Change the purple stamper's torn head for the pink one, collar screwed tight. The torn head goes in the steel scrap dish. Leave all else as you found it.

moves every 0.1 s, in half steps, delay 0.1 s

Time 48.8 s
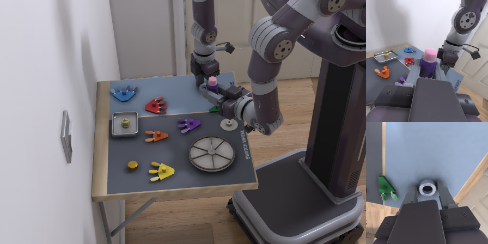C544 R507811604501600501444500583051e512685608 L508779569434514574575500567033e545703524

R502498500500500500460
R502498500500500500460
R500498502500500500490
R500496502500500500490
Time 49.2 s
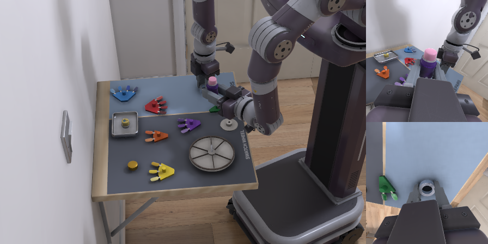C544 R507811604501600501444500583036e512684608 L508779569434514574575500567033e545703524

R502480500500500500490
R502460498500498500500
R502444498500492500500
R501434496500484500500
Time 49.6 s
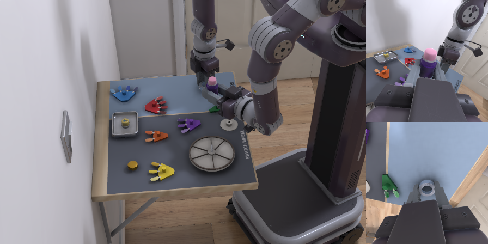C544 R507807604501600501444500583036e513680609 L508779569434514574575500566033e545703524

R502426490500476500500
R504424482500468498500
R503430476500464498500
R502436472500462498500
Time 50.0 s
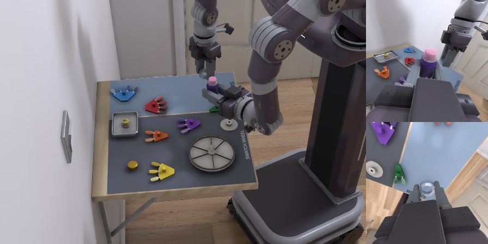C544 R507792602500600500431500572036e518666610 L508779569434514574575500566033e545703524

R503444470500462498500
R505448468500462500500
R505452466498464500500
R506456464498464498500
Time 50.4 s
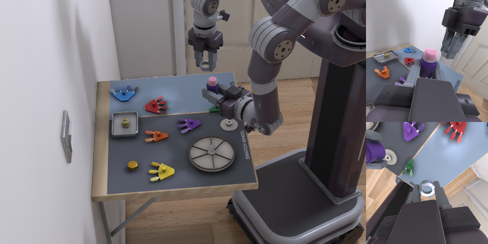C544 R507779595500600501413500550036e525656610 L508779569434514574575500566033e545703524

R504458462500464498500
R505460460500464500500
R505462458500462500500
R506464456498462500500
